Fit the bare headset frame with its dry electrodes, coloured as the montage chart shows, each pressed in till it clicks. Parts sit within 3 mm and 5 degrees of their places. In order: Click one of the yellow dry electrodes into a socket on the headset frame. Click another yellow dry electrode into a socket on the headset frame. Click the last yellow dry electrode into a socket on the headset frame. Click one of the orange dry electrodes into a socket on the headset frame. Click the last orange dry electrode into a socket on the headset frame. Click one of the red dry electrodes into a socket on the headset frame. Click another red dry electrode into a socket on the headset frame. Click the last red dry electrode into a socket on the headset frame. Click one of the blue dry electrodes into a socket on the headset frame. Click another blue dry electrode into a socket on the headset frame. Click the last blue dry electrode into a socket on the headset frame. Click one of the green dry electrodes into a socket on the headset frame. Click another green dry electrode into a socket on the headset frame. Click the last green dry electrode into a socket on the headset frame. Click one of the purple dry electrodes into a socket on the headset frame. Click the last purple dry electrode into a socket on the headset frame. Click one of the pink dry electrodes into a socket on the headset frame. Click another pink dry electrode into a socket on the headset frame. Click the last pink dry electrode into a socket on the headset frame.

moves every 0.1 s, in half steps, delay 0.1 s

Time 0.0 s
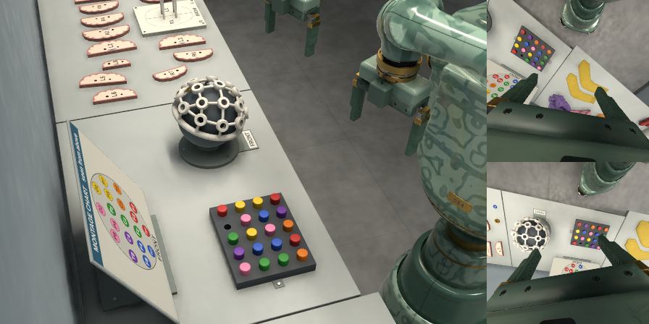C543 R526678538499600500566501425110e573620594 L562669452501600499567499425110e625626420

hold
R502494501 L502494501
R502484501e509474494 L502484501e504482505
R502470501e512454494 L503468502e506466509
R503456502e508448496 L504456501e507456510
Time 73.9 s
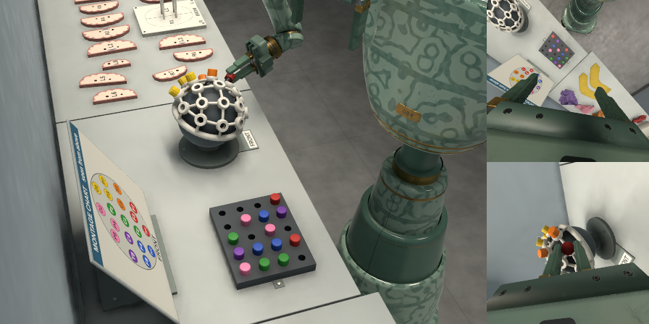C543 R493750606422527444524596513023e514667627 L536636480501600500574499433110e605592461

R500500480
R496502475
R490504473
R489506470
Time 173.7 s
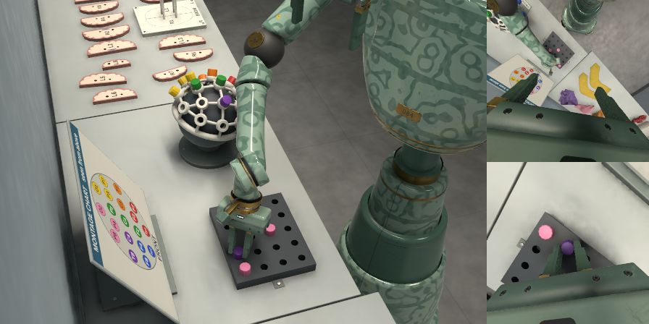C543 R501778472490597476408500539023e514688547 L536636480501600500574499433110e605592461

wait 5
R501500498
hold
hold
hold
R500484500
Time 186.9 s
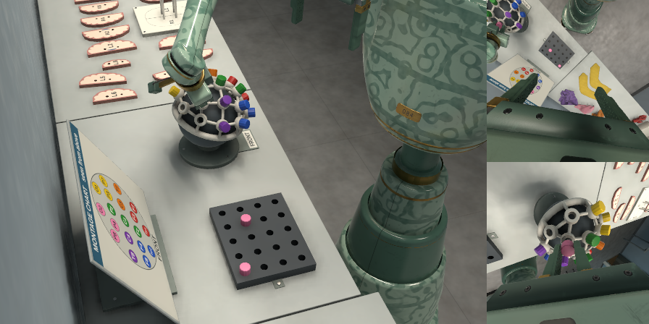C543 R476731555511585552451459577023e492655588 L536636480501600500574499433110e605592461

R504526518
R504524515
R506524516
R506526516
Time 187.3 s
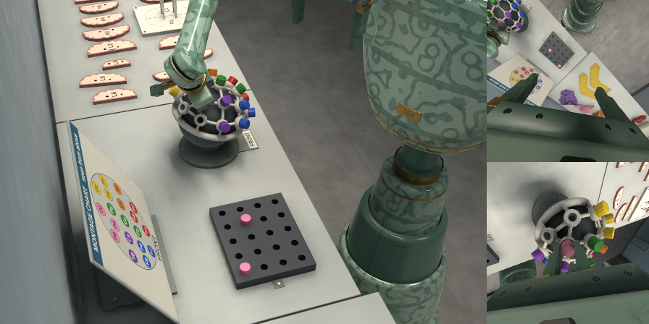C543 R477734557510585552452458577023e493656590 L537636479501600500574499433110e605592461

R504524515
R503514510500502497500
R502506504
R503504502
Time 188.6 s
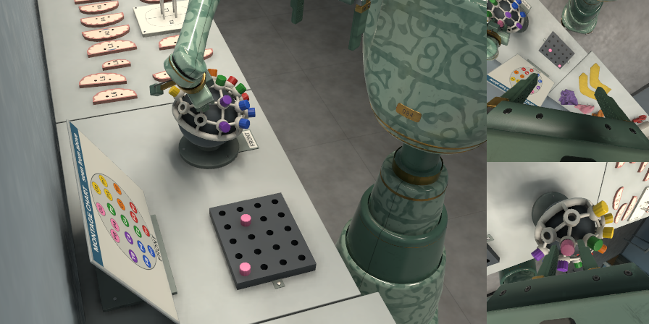C543 R476733556510585552452458577037e493656589 L536636480501600500574499433110e605592461

R513466430489504509500
R528496419481506513500
R541532419476510517500e500512476
R547550420473510520500
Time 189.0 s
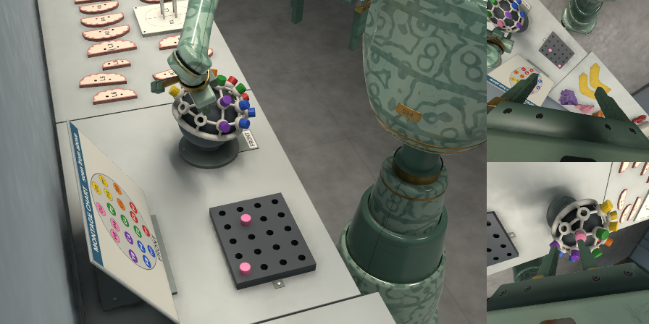C543 R479728543506589545456462582037e491654584 L536636479501600500574499433110e605592461

R547554420472510522500
R547556420470512521500
R544558421470512521500
R545560424472512519500
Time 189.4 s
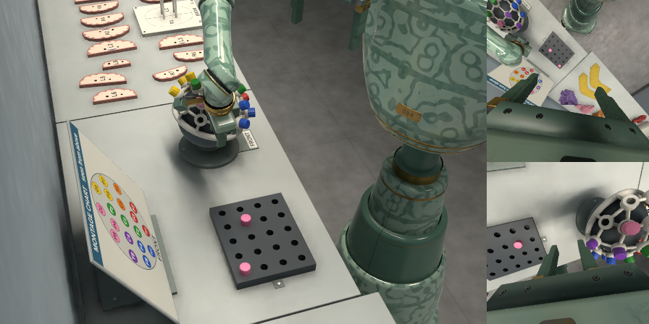C543 R489739525495596526468473591037e493660578 L536636480501600500574499433110e605592461

R543562425472512519500
R541562429473512517500
R540562430476514517500
R538566436477512515500
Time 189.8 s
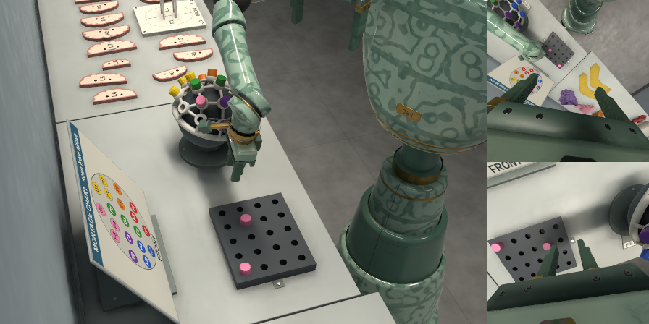C543 R498752509483598508480488597037e496670570 L536636480501600500574499433110e605592461

R534566446482508512500
R522560466490506507500
R509550484495502504500
R502534497
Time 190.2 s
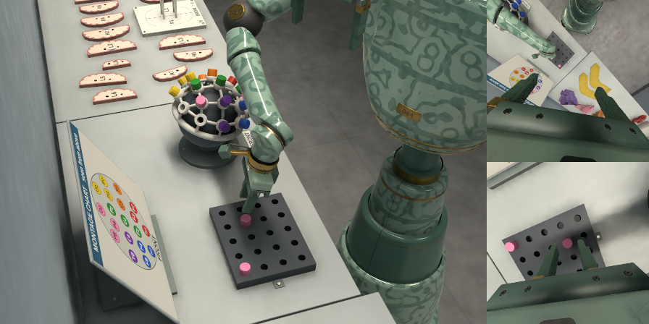C543 R504766497475597498488499599037e503680561 L537636479501600500574499433110e605592461

R502518501
hold
hold
hold
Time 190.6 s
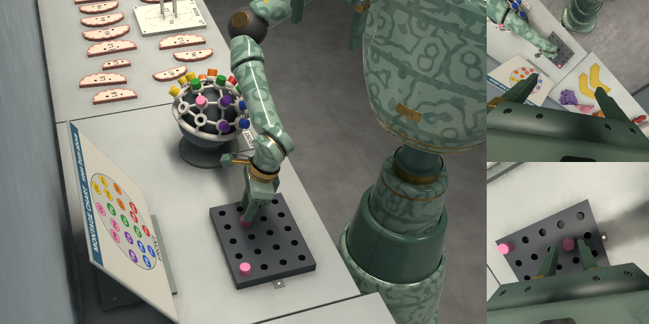C543 R505771497475597497487500599037e505683560 L536636480501600500574499433110e605592461

R500500500
hold
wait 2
R500518500
R500534500
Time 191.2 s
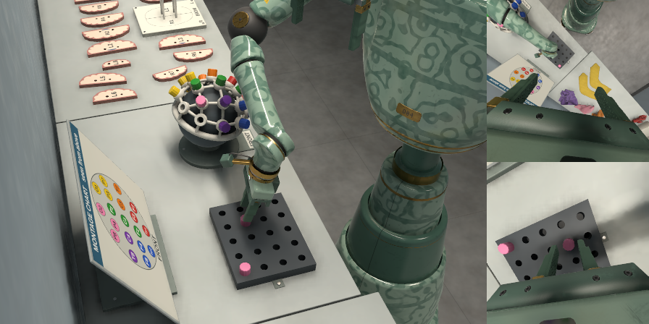C543 R505771497474597497487500599037e505683560 L536636480501600500574499433110e605592461

R500536500
R500526500
R502512501
hold
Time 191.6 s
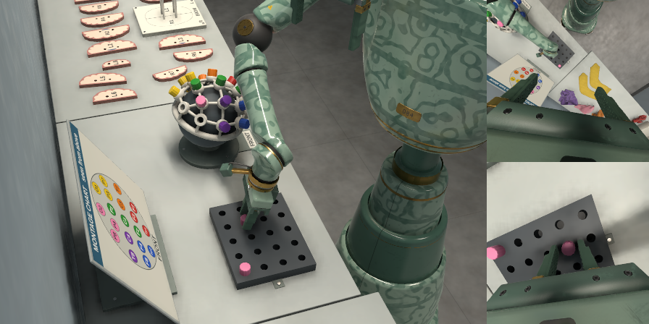C543 R504778497475597497487500599037e508686559 L536636479501600500574499433110e605592461

hold
R500500500499500502475
hold
hold
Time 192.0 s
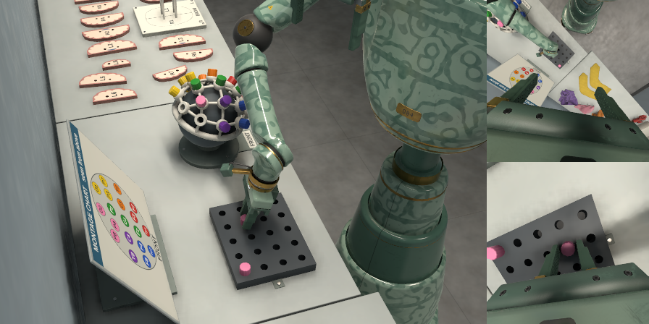C543 R504779497474596497487500599023e508686559 L536636480501600500574499433110e605592461

hold
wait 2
R500478500
R500454500501500498500
R498430503506500499500e471462506
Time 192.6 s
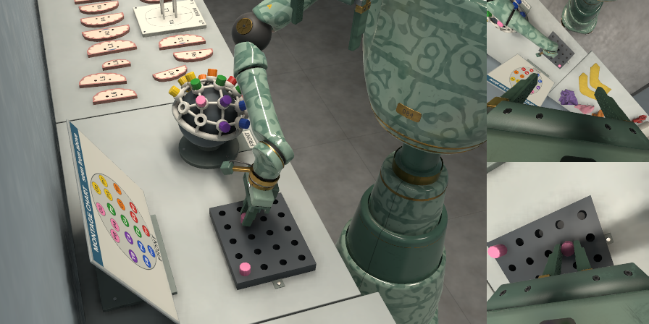C543 R504775497474596496487500599023e507685559 L536636479501600500574499433110e605592461

R494416508511502498500
R485422521522500496500
R474438533531500495500
R467448540535500493500
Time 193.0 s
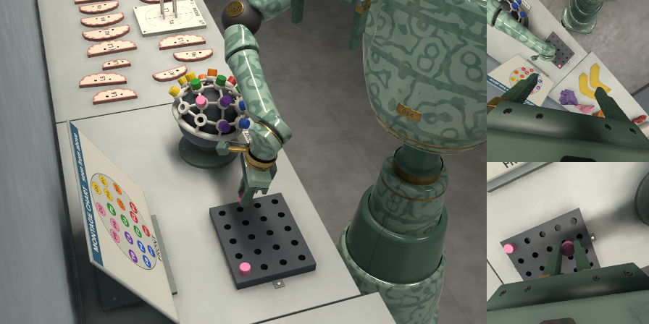C543 R502759500476597507487489599023e501677560 L537636480501600500574499433110e605592461

R460452545536500494500
R459456547538500495500
R459458547538502495500
R458458549536500494500
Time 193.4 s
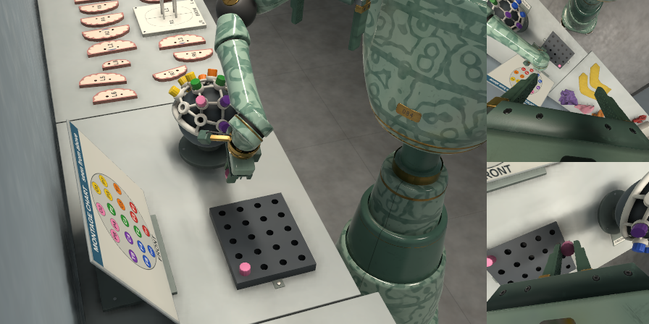C543 R494749510480593532486465593023e498670558 L536636480501600500574499433110e605592461

R458458549536500494500
R457460550538500495500
R457462550538500495500
R457466550536500494500
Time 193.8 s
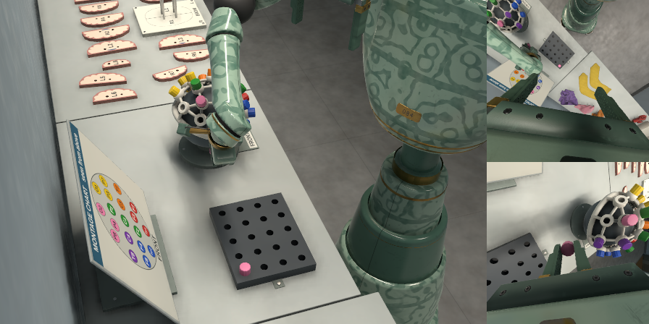C543 R485741520484581556484442580023e497665555 L536636480501600500574499433110e605592461

R456468552536500494500
R457476560533500494500
R462484564530500497500
R480502559520500497500
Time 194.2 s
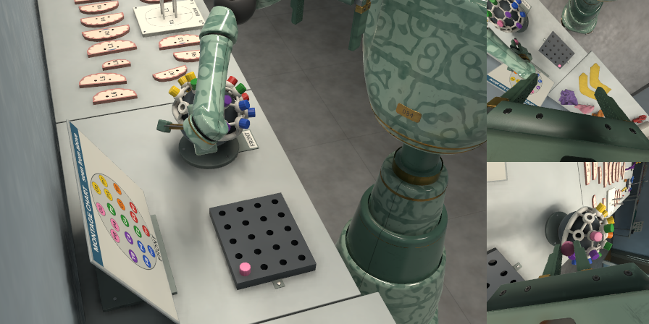C543 R475735533488565575481425563023e497663552 L536636479501600500574499433110e605592461

R496516546510500500500
R503514530
R504508515
hold
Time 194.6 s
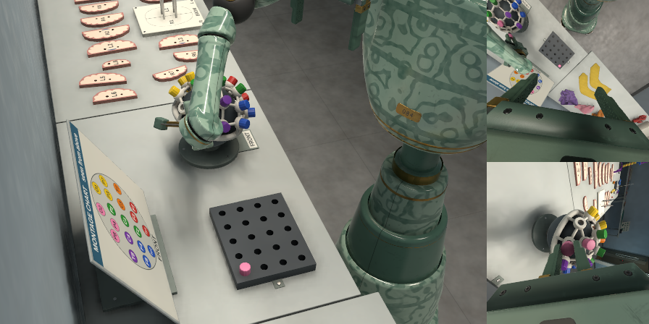C543 R474737541488560579480420557023e497664555 L536636480501600500574499433110e605592461

hold
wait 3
R503504507
R503508512
R505512521
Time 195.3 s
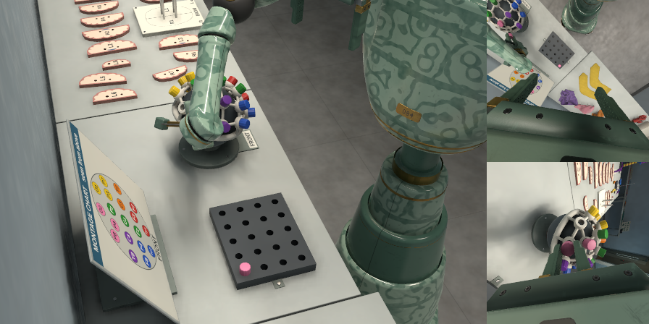C543 R474738542489560579481420557023e497665556 L536636479501600500574499433110e605592461

R507516525
R506518526
R506516526
R506516526
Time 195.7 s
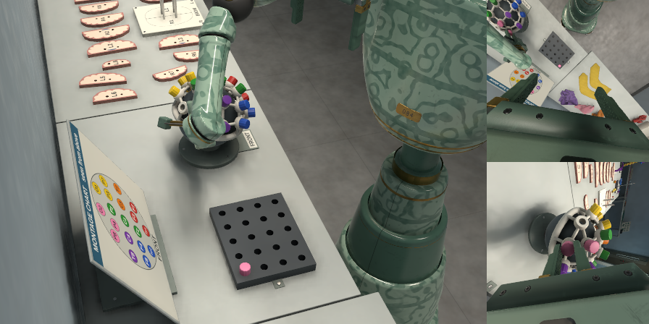C543 R475741547488560579481420557023e496666560 L536636480501600500574499433110e605592461

R505514523
R505516523
R505514521500502497500
R505508511
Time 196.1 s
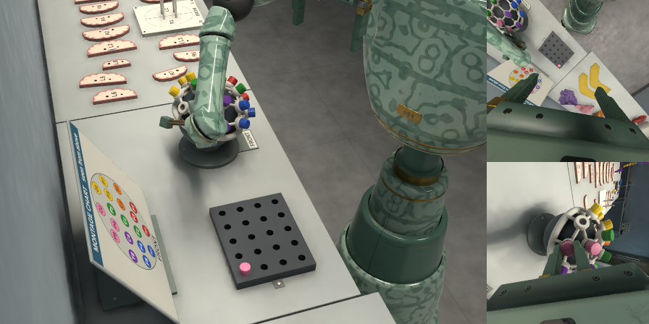C543 R475742548487560579481420557023e496667562 L537636478501600500574500433110e605592461

R503502502
R502502501
hold
hold
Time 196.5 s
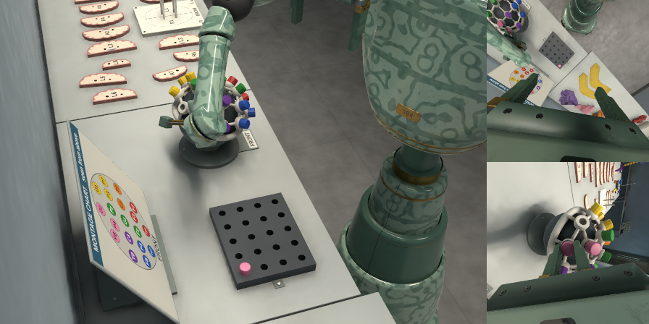C543 R475742548488560579481420557023e496667562 L536636480501600500574499433110e605592461

hold
R503500502500502497510
R502500501500502497514
hold
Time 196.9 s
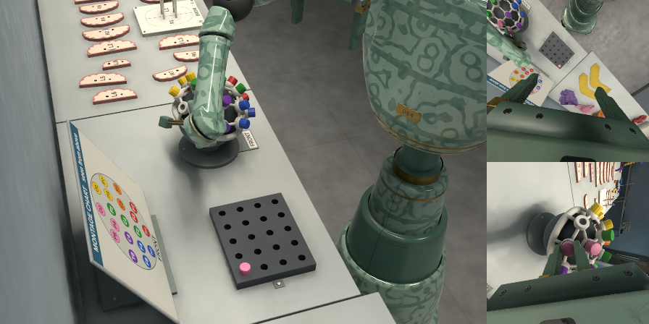C543 R475742548488560579481420557023e496667562 L536636480501600500574499433110e605592461

hold
hold
R501496496
R500486480
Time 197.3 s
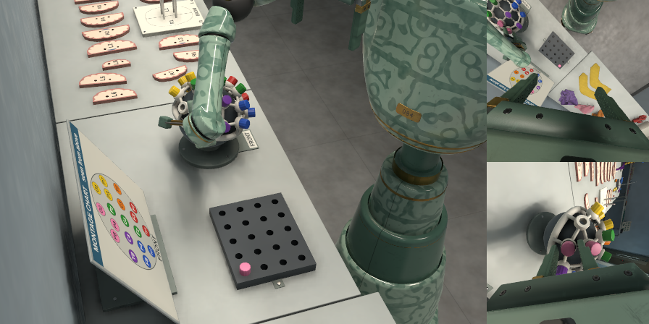C543 R475743548489560579480421557037e496667562 L536636480501600500574499433110e605592461

R496474458497498500500
R501472430492496501500
R510478407482494502500
R523496403472490502500
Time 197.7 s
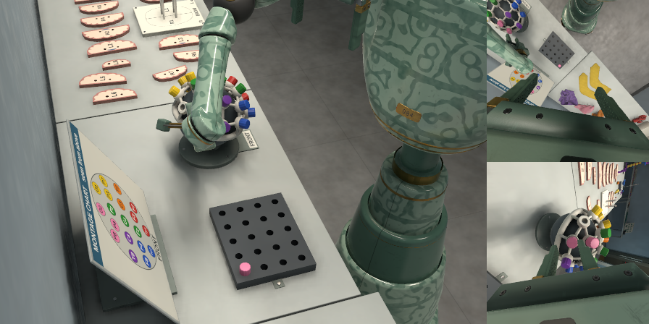C543 R475738537487564576479423561037e497665556 L536636480501600500574499433110e605592461

R531514409466486503500
R534524414465486504500
R536526415465486504500
R536526415465486504500
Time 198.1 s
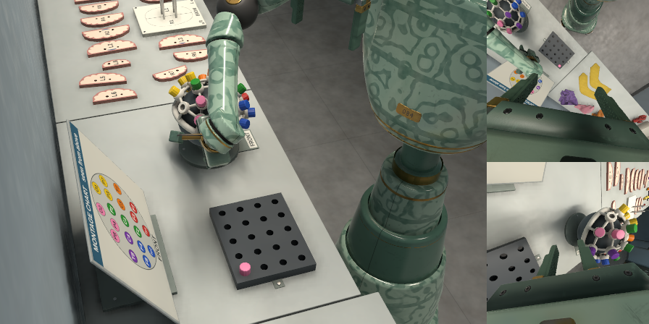C543 R482741517479580557475439575037e499665551 L536636480501600500574499433110e605592461

R534526414464486506500
R533528416463486508500
R534530418463486508500
R533532420463486508500
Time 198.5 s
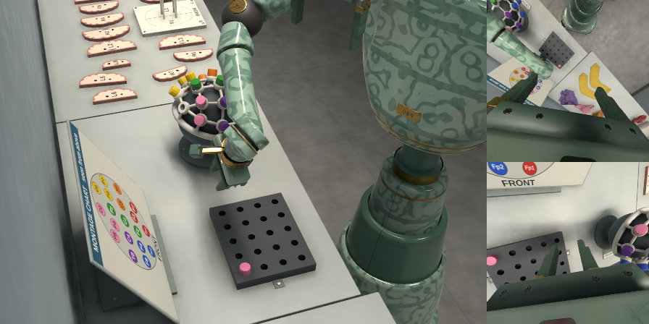C543 R489747498470590532469459586037e502669548 L536636479501600500574499433110e605592461

R534534418463484508500
R534534418463486510500e518520486
R535534420463486510500
R533534420463486510500
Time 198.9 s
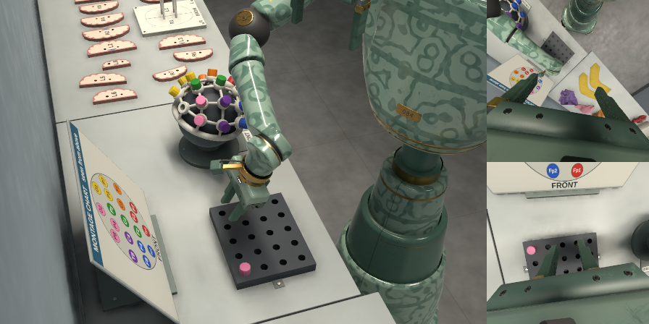C543 R496754480462593504462481590037e506674545 L536636480501600500574499433110e605592461

R531538422465488512500
R531546426471490509500
R527554438480494508500
R517548463489496505500
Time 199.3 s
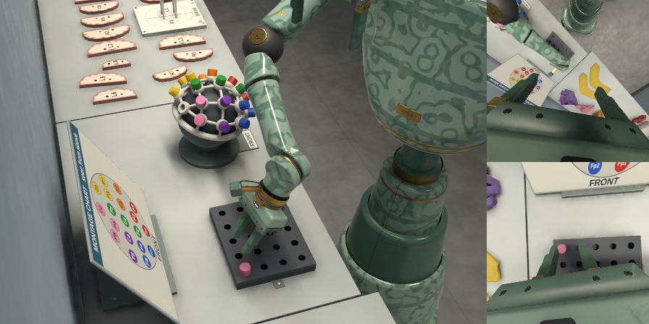C543 R502763464457588481455498589037e513681539 L536636480501600500574499433110e605592461

R508536486
R501524498497500500500
R500512503
R500504503
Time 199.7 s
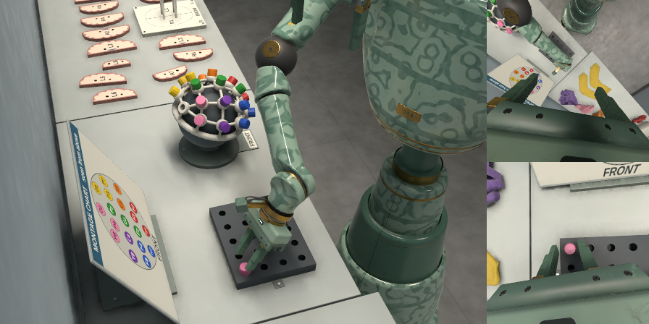C543 R504770460456587477455500589037e520685535 L536636480501600500574499433110e605592461

hold
R500500500
hold
hold
R502518501
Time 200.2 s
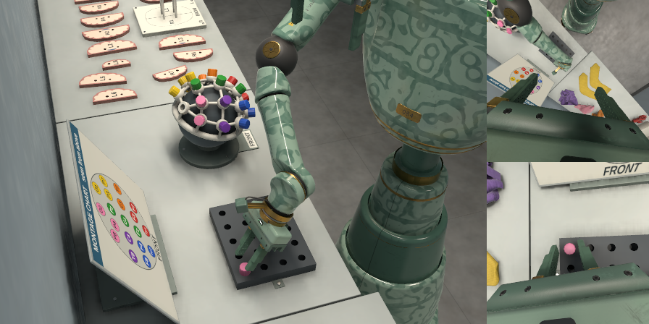C543 R504770460455587477455500589037e521686535 L536636480501600500574499433110e605592461

R504536501
R503534502
R500524500
R500512500
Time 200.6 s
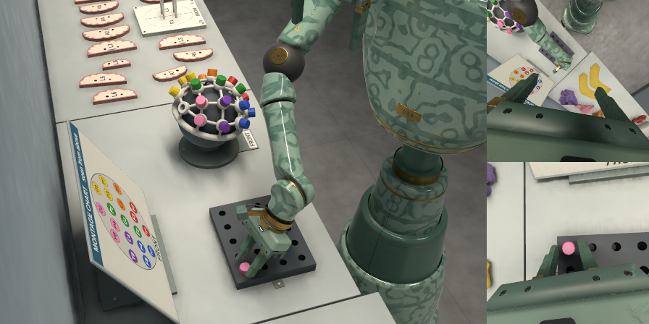C543 R504777460455587477455500589037e525688533 L537636479501600500574499433110e605592461

hold
hold
R499500502500500500475
hold
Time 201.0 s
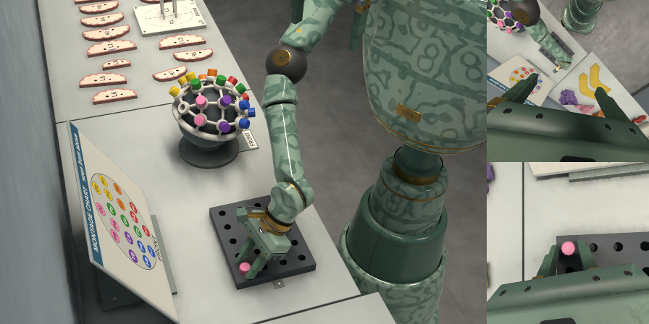C543 R504778460456587477454500589035e526689532 L536636480501600500574499433110e605592461

hold
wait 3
R500486500
R502470501
R502444501
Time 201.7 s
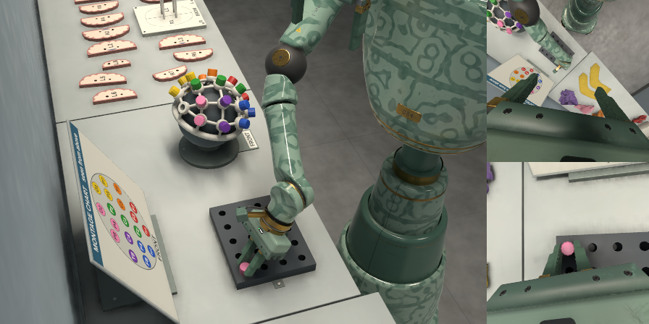C543 R504777461455587477455500589023e525688533 L537636479501600500574499433110e605592461

R498422506501500498500e449464520
R488412521503502495500e439454530
R477416540509504491500
R467422557512506487500
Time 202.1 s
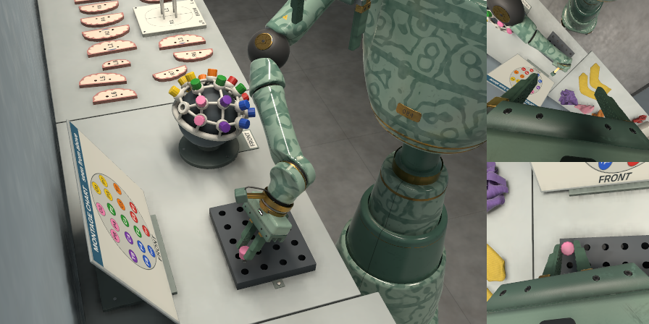C543 R503762462457587478455500589023e514681538 L537636479501600500574499433110e605592461

R460428570516508484500
R457432575517510483500
R457434575518512481500
R455436576521512481500
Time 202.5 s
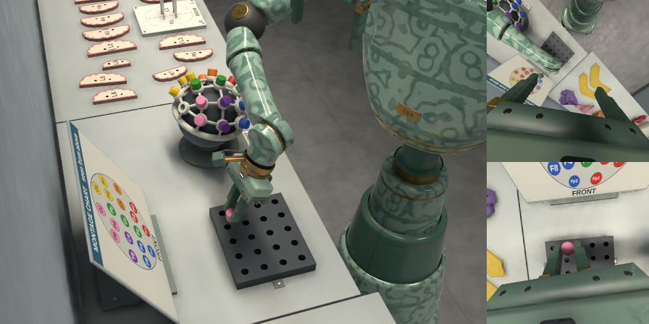C543 R495746476465593489460496591023e502672550 L536636480501600500574499433110e605592461

R453438580521510481500
R452442584520510482500
R451448586520510482500
R449456589521510481500
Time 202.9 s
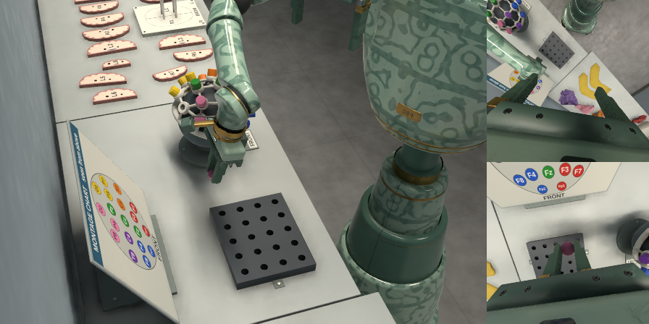C543 R485733493478597504466488593023e495662561 L536636479501600500574499433110e605592461

R446462589523510482500
R444472593522510483500
R445480594522510483500
R444490595522510483500
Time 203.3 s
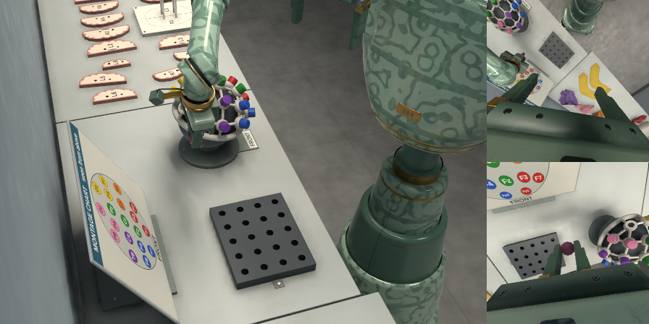C543 R473725513492598520470478593023e492656571 L536636479501600500574499433110e605592461

R444498595523508485500
R444506595522506486500
R447514592521506488500
R455522591516506492500
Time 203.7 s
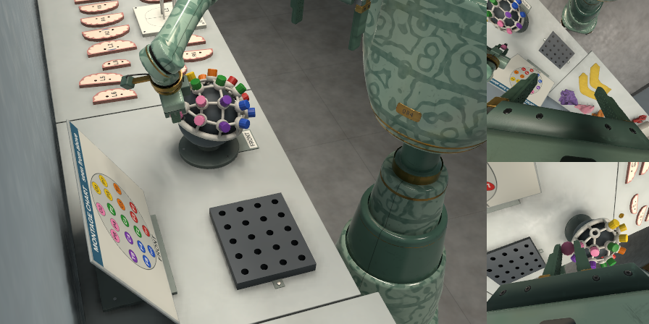C543 R461724534505593536473467590023e491655576 L536636480501600500574499433110e605592461

R471530585512504494500
R496532564
R517532539503500500500
R518522520
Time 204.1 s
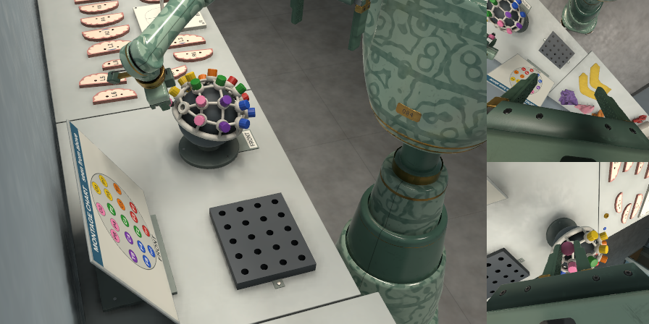C543 R455730551512589544473460588023e492657580 L536636480501600500574499433110e605592461

R511510508
hold
hold
R502500501
